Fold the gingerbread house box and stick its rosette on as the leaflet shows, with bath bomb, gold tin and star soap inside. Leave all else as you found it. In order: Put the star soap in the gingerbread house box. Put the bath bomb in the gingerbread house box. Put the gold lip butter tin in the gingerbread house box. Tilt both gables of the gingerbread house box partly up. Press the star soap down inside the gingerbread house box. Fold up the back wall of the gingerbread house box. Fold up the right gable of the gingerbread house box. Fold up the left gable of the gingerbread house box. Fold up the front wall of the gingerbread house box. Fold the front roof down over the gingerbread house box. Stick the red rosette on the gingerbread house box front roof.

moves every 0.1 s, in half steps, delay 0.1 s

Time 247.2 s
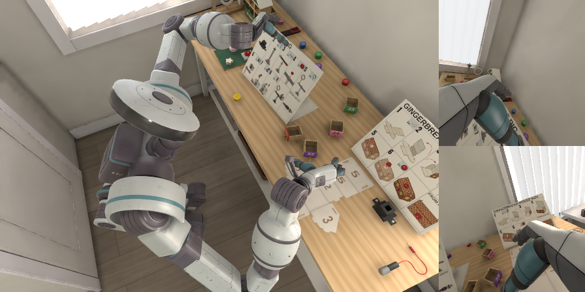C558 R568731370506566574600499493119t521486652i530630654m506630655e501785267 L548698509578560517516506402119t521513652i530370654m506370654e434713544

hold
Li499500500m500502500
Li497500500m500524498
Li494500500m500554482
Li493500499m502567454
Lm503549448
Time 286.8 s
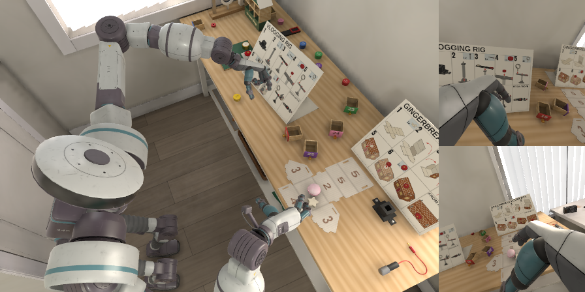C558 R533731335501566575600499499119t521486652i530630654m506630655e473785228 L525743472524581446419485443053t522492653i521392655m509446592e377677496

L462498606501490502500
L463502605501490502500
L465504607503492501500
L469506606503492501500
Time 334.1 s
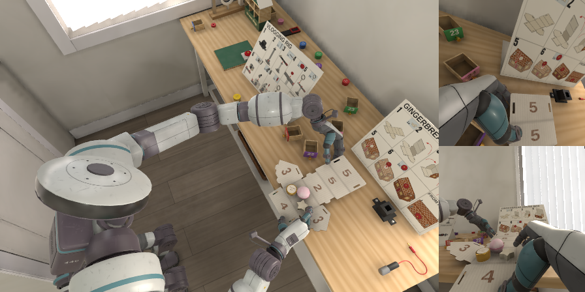C558 R553779338524564573586451515066t521498653i521616654m508554593e459803206 L598774396497555417426442464055t522480653i530404655m506404654e465746438

R503464505501504502500t499500500e521496510 L500502500
R503468508503508508500t500502500e519506526
R504480517505514516500t501502501e507526555 Le499494506
R506496524508520523500t502502500
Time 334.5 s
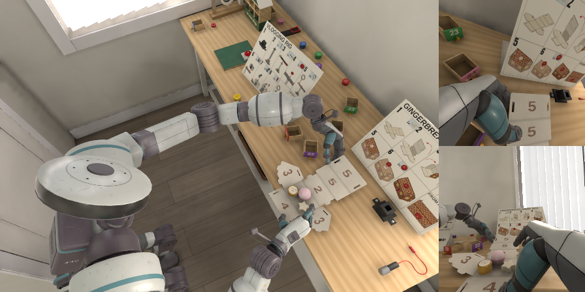C558 R554773339524564573588453512067t519497652i521616654m508554593e463803208 L598774396497555417426442464055t522480653i530404655m506404654e465746438

R509506528509522528500
R511508528509524528500t501501500
R511508528509524528500
R507510529509524528500 Lm499499501
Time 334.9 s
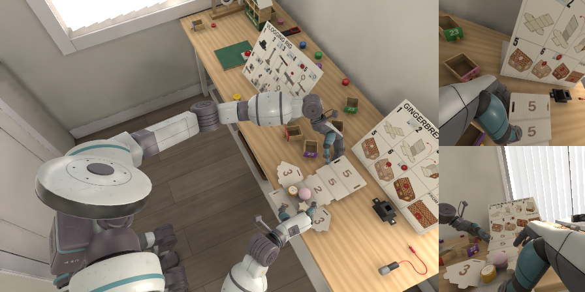C558 R555773344523564573595470496065t521499653i521616654m508554593e462811226 L598774396497555417426442464055t522480653i530404655m506404654e465745438

R507508529509526528500
R509508528509524528500
R508514523505520523500
R506518517504516517500
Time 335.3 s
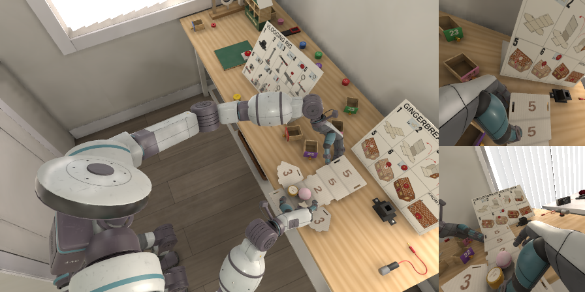C558 R557775350523564574597492478065t521500653i521616654m508554593e461816246 L598774396497555417426443464055t522480653i530404655m506404655e465745438

R504524509502510511500
R502530503e488506500 Lm500499500
R501532502e484504487
R500530500e482504488 Lm500499499
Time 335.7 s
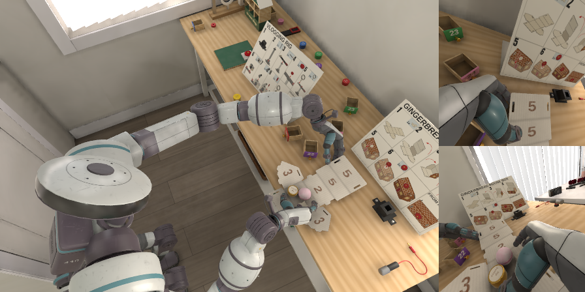C558 R558779353523564573595501470065t521500653i521616654m508554593e459818253 L598774396497555417426443464055t522480653i530404655m506404655e465745438

R498518501
hold
R501510502
hold
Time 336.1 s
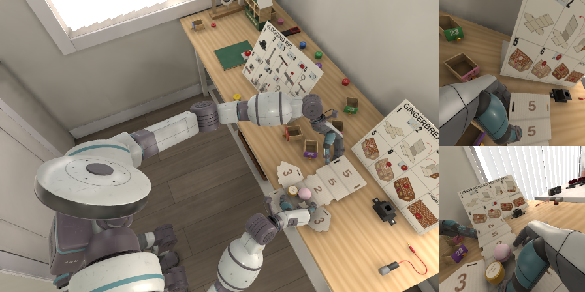C558 R558783353523564573595499470065t521500653i521616654m508555593e457818252 L598774396497555417426443464055t522480653i530404655m506404654e465745438

hold
hold
L481498493t500498500i500502500m500501501
L463494484501500497500t500495500i500505500m500504501
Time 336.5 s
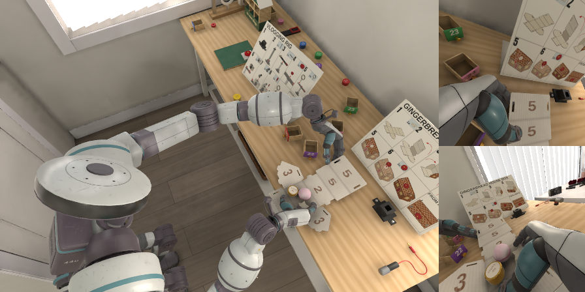C558 R558783353523565573595499470065t521500653i521616654m508554593e457818252 L598774396497555417426442464055t522480653i530404655m506404654e465745438

R499512503 L454492480i500501500
Rm501500500 L455490479501500497500t500495500i500499500m500505500
L458490475t500496500m500506500
L462488475t500496500m500506500
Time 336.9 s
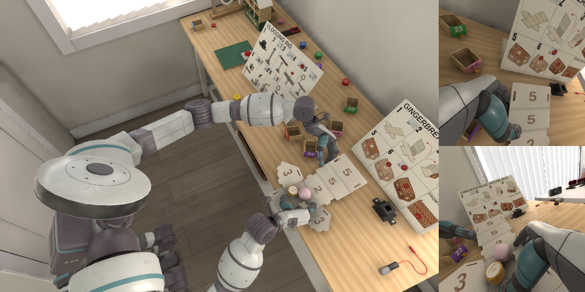C558 R558783353523565573595499470065t521500653i521616654m508554593e457818252 L589773392498556417426444463048t522475653i530405655m506408655e457748445

L464490474501502497500t500496500m500506500
L466494474t499496500m500506500
L471502474501502497500t499496500m500501500e479506516
L476508475502502496500t500496500m500500499
